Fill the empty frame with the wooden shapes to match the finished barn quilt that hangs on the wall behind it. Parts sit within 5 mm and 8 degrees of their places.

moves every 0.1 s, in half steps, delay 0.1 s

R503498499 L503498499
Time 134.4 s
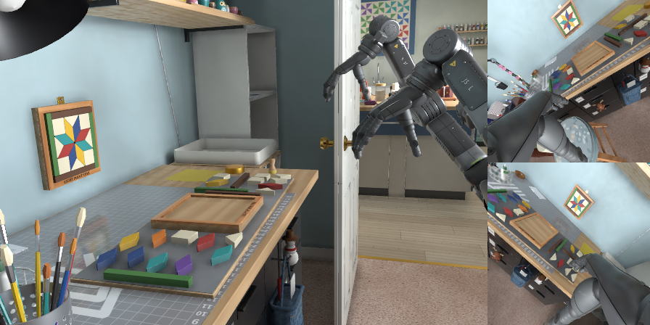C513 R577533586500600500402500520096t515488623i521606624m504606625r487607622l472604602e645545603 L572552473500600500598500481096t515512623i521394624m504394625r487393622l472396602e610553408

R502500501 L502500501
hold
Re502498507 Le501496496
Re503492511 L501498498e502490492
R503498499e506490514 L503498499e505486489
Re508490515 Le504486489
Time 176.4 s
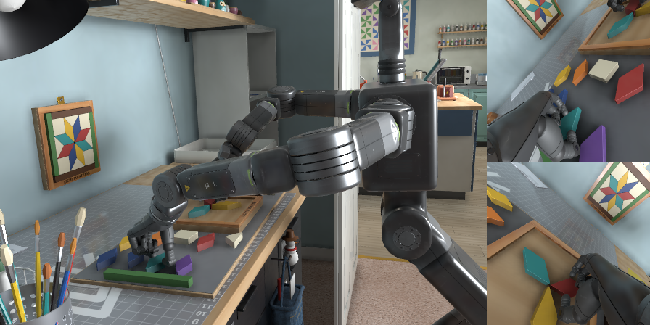C513 R469603558500600498404500529022t516521607i517573608m506543572r490539562l479539557e531537621 L448608470500600500574500433017t517476607i518431608m506457566r491460558l479460553e528541411

R540468548500472500500r500501502 L504472501m500499498r499499499l500499499
R564482576500454500500l500500501e571484608 L505454506
R584494601502442501500e602486630 L511436524500502500500
R592496610501436503500e625490629 L519432552500506500500m500499500r500499499
R595498611500434500500r500500501e642496617 L532452587501510498500
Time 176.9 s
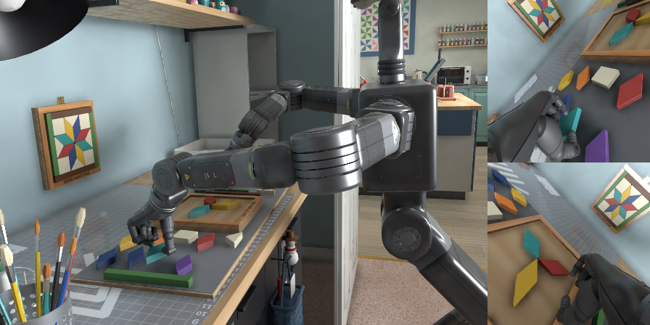C513 R480598571500600499400500501025t516519607i516575608m506544574r490540565l478539559e544533640 L449600471500600500574500432018t517476607i518431608m506456563r490459557l478459551e529540410

R594500609501434498500e648490598 L542480614501512498500
R584498601501438498500e635484571 L544496621501512498500
R577500591500444500500e624492553 L541500611501512498500
R572500585500448500500 L539498604501512498500
R570498585500448500500 L538496602502512501500
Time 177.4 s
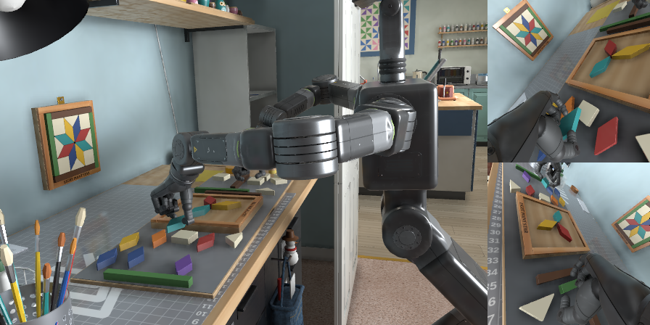C513 R502598597500600500414500450025t516519607i516575608m506544574r490540566l478539559e578531663 L458595497501600501567499426018t517476607i518431608m506455563r490458556l478459551e520537417

R571500587501448498500 L539498604502512501500e450490554
R573500588501446498500 L540498613503512499500e448484561
R575500588501446498500 L543496624503514499500
R560506571500456500500 L547496632503516499500
R538520545499472497500 L550500631501516498500
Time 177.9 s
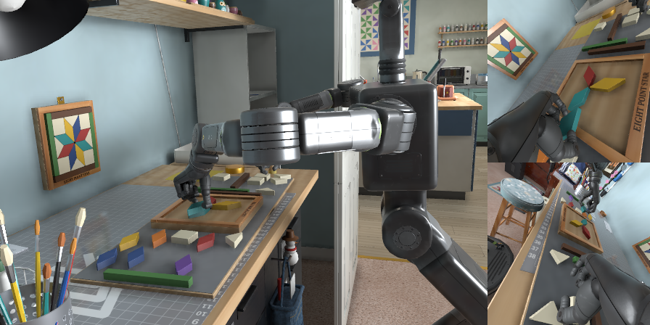C513 R520598619499600500444500417025t516519607i516575608m506544574r490540566l478539559e602536668 L467594525502600502558500419018t517476607i518431608m506455563r490458556l478459551e507534431

R519520520501484498500 L545498625503514499500e450496600
R506512506501494498500 L542498616503512499500e460494596
L532504587502510501500e472500577
R501498498 L524508558e483504555
L511512524502502501500
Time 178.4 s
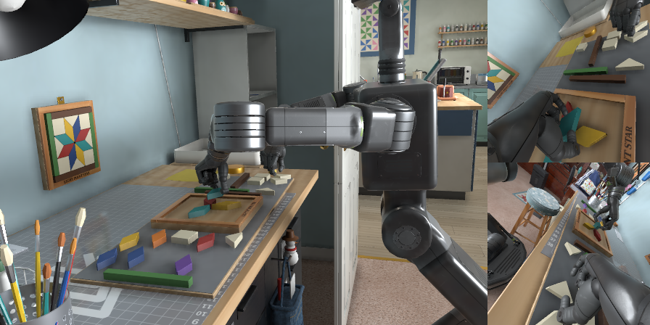C513 R525602625500600500456500410025t516519607i516575608m506544574r490540566l478539559e606539668 L478594555504600502548500412018t517476607i518431608m506455563r490458556l478459551e495533455

L504506508
L501502498
hold
hold
hold
hold
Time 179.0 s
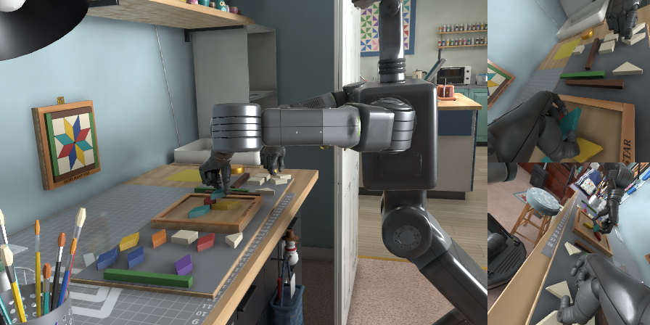C513 R525602625500600500456500410025t516519607i516575608m506544574r490540566l478539559e606538668 L479596559503600502547501412018t517476607i518431608m506455563r490458556l478459551e494534458

R502498494 L500498494
hold
R500496494
hold
hold
L501498496
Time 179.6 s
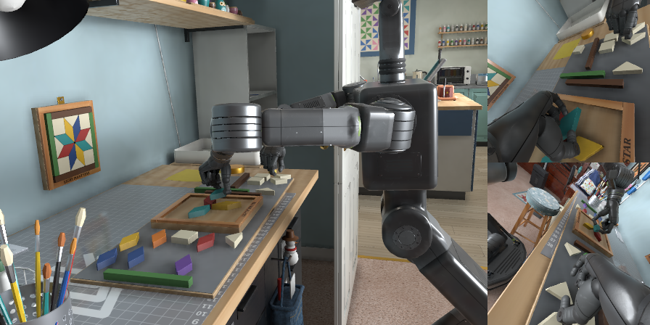C513 R525602625500600500456500410025t516519607i516575608m506544574r490540566l478539559e605538668 L479596558503600502547501412018t517476607i518431608m506455563r490458556l478459551e495535458

R503502499 L505500497497500501500
R501512496 L511506499496500507500
R501522496 L514508502495500509500
R501524496 L510506503496500507500
R501522498 L504506499
R501514498 L501510498
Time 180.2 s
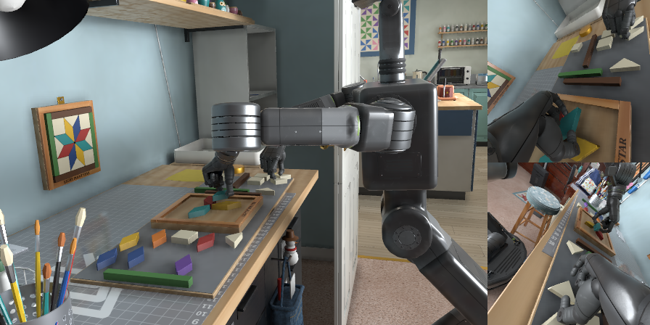C513 R525605624500600500456500410025t516519607i516575608m506544574r490540566l478539559e605539668 L481598559499600499547500412018t517476607i518431608m506455563r490458556l478459551e494534460

R501508498t501503500i501495500 L501516496
Rt501504500 L501514496
Rt501504500i501494500 L501508496
Ri500495500 L497502495
L494502492
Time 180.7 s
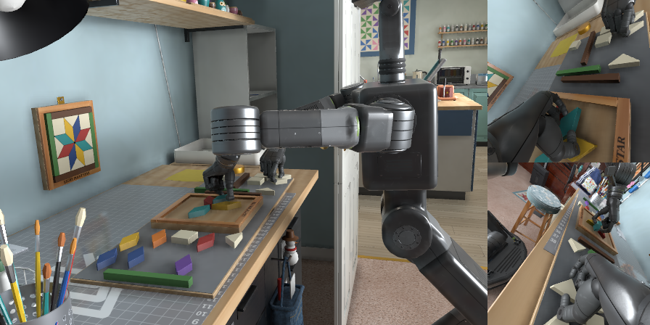C513 R525608624500600500456500410020t517522607i517569608m506544574r490540566l478539559e604540668 L481601558499600499547500412018t517476607i518431608m506455563r490458556l478459551e494536460

Ri500499499 L495500490
Rt500503499i501496498m500500499r500500499 Lt501493498i501507497r500499500
Rm500500497r500500498l501500498 L499498496t500498500i500502500r500499500
R503496499t500504499i501495499r500500497 Lt500501500i500499500r500501500
Rt500504498i501494498m500500497r500500497l501500497 L501498496t500502500i500498500r500501500
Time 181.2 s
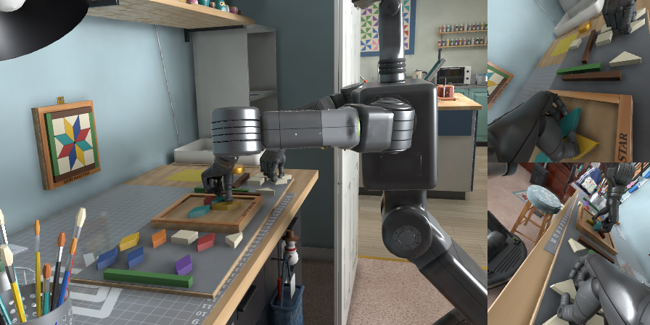C513 R525608625500600500456500410017t517523607i517567608m506544573r490540565l478539559e604540668 L480602557499600499547500412018t517476607i518431608m506455563r490457556l478459551e494537459

R501488496t500505498i501493498m500500497r500500497 L500492494t500500499i500499500
R501472496t500506498i501492497m500500497l500501498 L493480487502498501500t500502500i500497500m500501502r500500502l500501501
R497452491500498500500 L481472473502496501500t499503500i499496500m500501506r500500504l500501503
R484438476t499507497i501490496m500500497r500501498l500501498 L459478443500490500500r500501503l500501503e515486452
R465436451501496498500 L438488416500486500500m500500506r500501506l501501506e523492434
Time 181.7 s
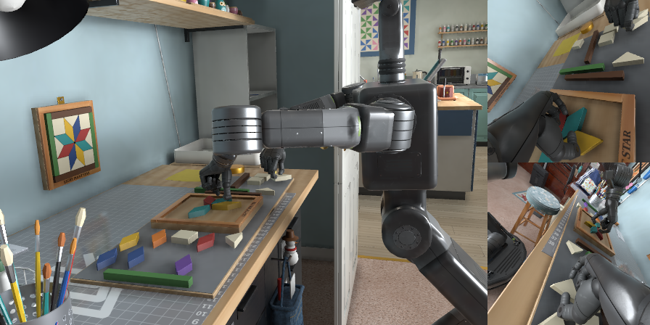C513 R524603624500600500456500410017t518524607i517568609m506544568r490540562l479540555e605539668 L478599555498600500549500413022t517479607i517428608m506456565r490458558l478460552e495535456

R441458421501494498500t500508497i502489496m500500497r500501498l500501498 L421496396501484498500m500500506e529494427
R421482398501492498500 L415500388501482498500r500500504l500500503
R415498390499492497500t500510496i502488495m500501498r499501498l500501498 L413500387500482500500r500500502l500500502
R414500392499492497500e370486460 L415500390500482500500r500500502
R414498392498492499500e372486448 L415496390500482500500e527506454
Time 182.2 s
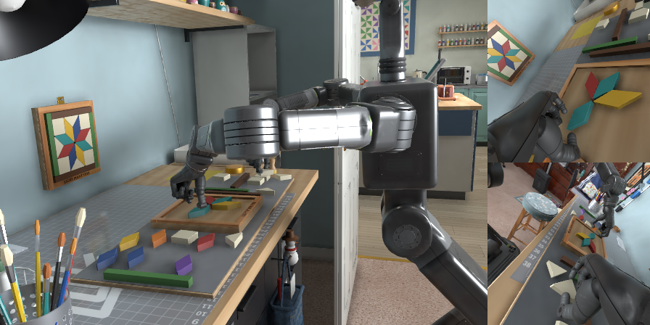C513 R509595605502600500461501408017t518524607i517567609m506544565r490541559l479541553e582534664 L459598531499600500560500420024t516481607i517426608m506456574r490459564l479460558e502535439

R415498390500492500500m500500499r500501498l500500499e375490436 L415496388500482500500e524504462
R415498390500492500500e383498426 L415496388500482500500e520504469
R416498392500492500500e391502418 L417498390500482500500e515506478
R420498400498492499500e403508415 L417500390500480500500
R432500414497494501500e425510424 L417496395500482500500
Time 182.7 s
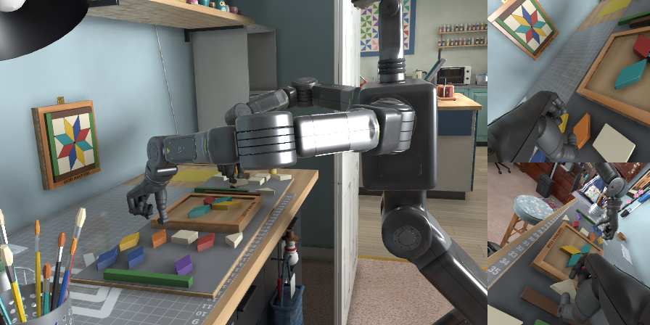C513 R488595578504600500468501405017t518524607i517567609m506545563r490542556l478542551e551532647 L437598503500600500572500430024t516481607i517426608m506456574r490459566l479461559e508537430

R452506439497496501500t499509496r500501499 L423498399500484500500
R473510465 L434500415499486502500
R489510488 L457510443499490502500
L478516470499494502500
L491512489
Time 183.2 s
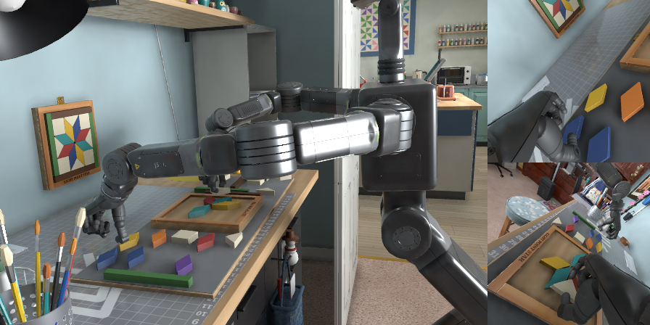C513 R476597563504600499471500404017t517524607i517567609m506545563r490543556l478542551e539535634 L419599480500600501580500440024t516481607i517426608m506456574r490459566l479461559e507540430

L499506497
hold
hold
hold
hold
hold
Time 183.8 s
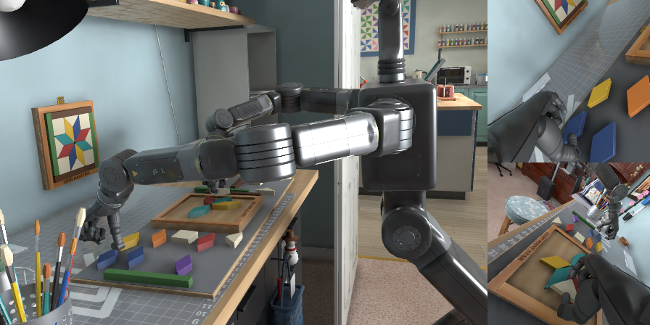C513 R476597563504600499471500404017t517524607i517567609m506545563r490543556l478542551e539535634 L418602478500600500581500441024t516481607i517426608m506456574r490459566l479461559e507541431

R503500503 L503496503
R505500506 L503494505
hold
L503496503
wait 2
R499502502500494500500 L504510501
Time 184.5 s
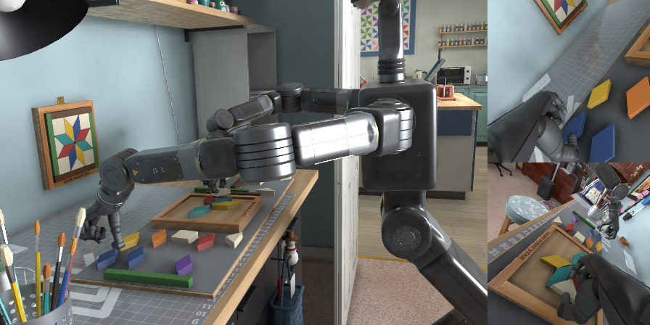C513 R476597564504600499471500404017t517524607i517567609m506545563r490543556l478542551e540535635 L418601479500600500581500441024t516481607i517426608m506456574r490459566l479461559e507541431

R499508504500490500500 L504520501498498499500
R499516502500490500500 L502526501
R501518503 L502522501
R504516501 L504516501
R501510503 L504508501t501498500i500503500
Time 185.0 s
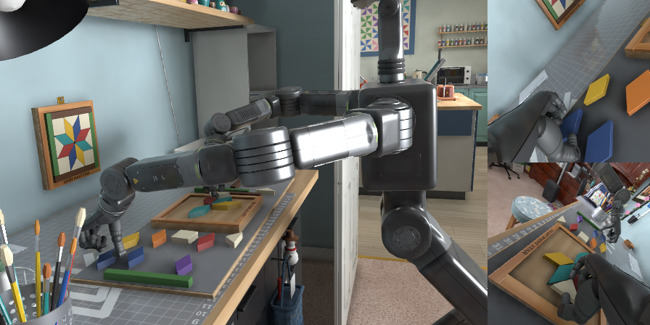C513 R476601564504600499476500403017t517524607i517567609m506545563r490543556l478542551e538538634 L418607478500600500581499442024t516481607i517426608m506456574r490459566l479461559e506543432

R503504499 Lt501496500i500505500
R501502496 Li501505500
R501500496 L501498503t501496500i501505500
R501500498t499506498i501492497 Lt500498500
Rt500502499i501497499 Lt500498498i500503498
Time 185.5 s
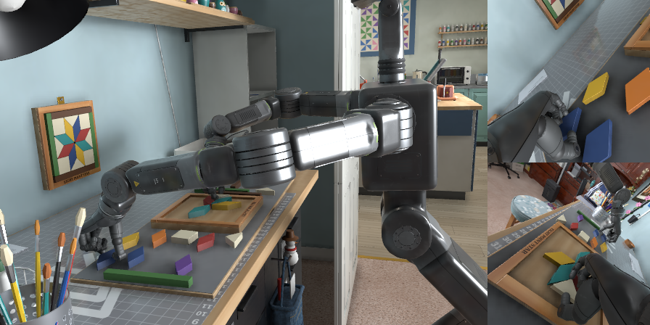C513 R476602564504600499476500403017t517524607i517567609m506545563r490543556l478542551e538539633 L418608478500600500581500442018t517477607i517431608m506456574r490459566l479461559e506544432

Rt500499500i500501500 Lt500494498i501507497m500500497r500500497l500500498
Rt500498500i500502500 Lt501491497i502509496
Ri499503500 Lm500500497l501500497
Rt499497500i499504501 Lt501489497i502511496m500500497r500500497
Ri499505501 Lm500500497l501499498
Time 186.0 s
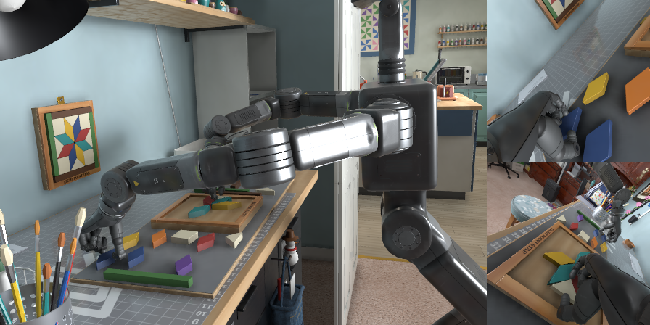C513 R476602563504600499476500403020t517522608i517569608m506545563r490543556l478542551e538540633 L418608478500600500581500442018t517477607i518432608m506456570r490460563l479461557e506544432

Rt500499500 Lm500500497r500500497l500500498
Ri499504501
Ri499504501 L504498501m500500497r499500497l500500498
R501496503500502500500t500498499i499506500m500500501r500499501l500500501 L504496501
R501480509500506500500t499493501i498513501m500499505r500498504l500498504
R502466521502512501500t498492504i498515504m500498507l500499503e512470514 L502490501m500499497r500499498l500499498
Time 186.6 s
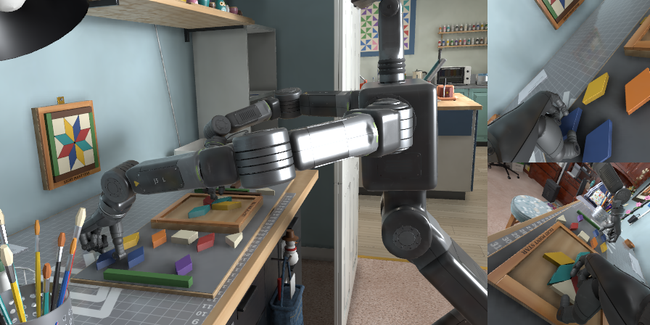C513 R476602563504600499476500403024t517520607i516574608m506545563r490543556l478542551e538540633 L418608478500600500581500442018t517477607i518432608m506456565r490460558l479460553e506544432

R501466557502534501500i499506504m500499507r500499506l501498505e536458540 L504476501
R502480595502556501500i500499502m500500506r500499505l500500503e553458558 L505456506
R501492626502574501500i501495500r500499504l500500503e569456567 L512438521502494501500
R500494636503580503500r500500502l500500502e572450560 L523428541502484501500t501489496r500498499l500499499
R498496634503580503500m500500501r500500502e566448545 L539450569500472500500e505456497
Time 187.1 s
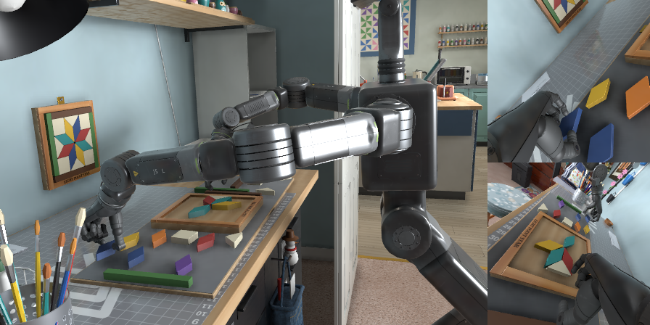C513 R475597580504600499444502417036t515512611i515583612m506543573r490540564l478540557e548530644 L419601480500600500582500443018t517477607i518432608m506455563r490459557l478459551e507540431

R499498632502580501500r500500502 L553478592500462500500e495466511
R497498631502580501500l501500501e551474531 L562496611502454501500e481486528
R498498635502582501500e552504535 L564498618502450501500
R499500640502586501500 L567498621502450501500
R497498639501586503500e537514524 L567494621502450501500
